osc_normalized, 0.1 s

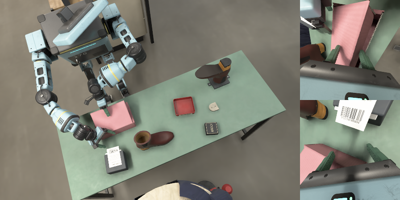R 702 -68 57, 19 48 -86, 43 -83 -36, 100. L 549 -5 135, 42 0 -91, -91 1 -42, 60. Base. Camera 1157 187 1376, -42 6 -91, 36 93 -10

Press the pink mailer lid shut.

[0.000, 0.000, 0.000, 0.000, 0.000, 0.000, -0.82, 0.000, 0.000, -0.007, 0.004, -0.012, -0.001, -0.08, 0.000, 0.000, 0.000]
